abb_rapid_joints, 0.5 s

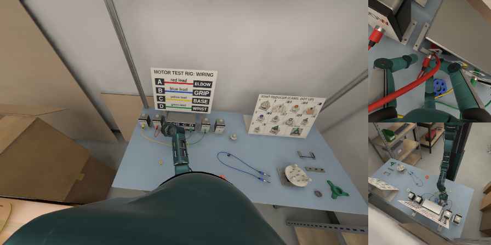R joints -24 15 83 37 -61 82, 550 251 51, 57 11 -81, 19 -98 0, 19, tips 0 -37 149, 7 4 152, -8 4 153. Torso joints 706. Base. Camera 101 21 811, 57 17 -81, 29 -96 0
MoveAbsJ [-24.0,14.6,83.1,37.0,-60.6,82.2], vmax, fine, tool0;
g_MoveTo 19.5;
Set_thumb [0.0,-36.7,149.3];
Set_index [7.3,4.2,151.7];
Set_middle [-7.7,4.5,152.8];
Set_torso [705.7];
Set_base [0.0,0.0,0.0];

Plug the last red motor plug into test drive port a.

MoveAbsJ [-23.9,14.6,83.2,37.1,-60.7,82.1], vmax, fine, tool0;
g_MoveTo 12.7;
Set_thumb [0.0,-34.4,151.7];
Set_index [5.9,3.4,150.7];
Set_middle [4.0,-2.5,146.3];
Set_base [0.2,0.0,0.0];
